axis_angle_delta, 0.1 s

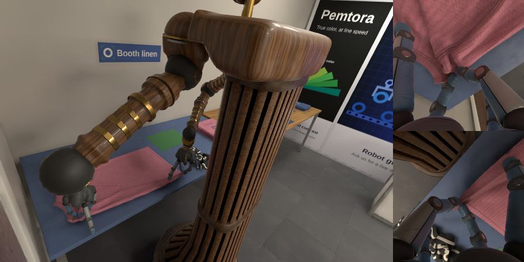R 264 -34 855, 0 0 -100, 100 -7 0, 0, tips 0 -10 179, 116 0 177, 1 10 179, -116 0 177. L 343 551 839, 0 0 -100, -6 -100 0, 0, tips 0 8 178, 123 0 175, 0 -11 179, -116 0 177. Base. Camera -415 738 1703, 56 -69 -47, -72 -68 14

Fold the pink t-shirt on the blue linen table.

right position: 0.2 0.0 0.3; thumb: 0.0 3.3 -2.5; index: 0.0 0.0 0.0; middle: 0.0 -4.5 -4.0; ring: 0.0 0.0 0.0
left position: 0.0 0.0 0.0; gripper: 0.0; thumb: 0.0 -3.1 -2.4; index: 0.7 0.0 -0.5; middle: 0.0 4.4 -3.8; ring: 0.0 0.0 0.0
base: 0.0 0.0 0.0
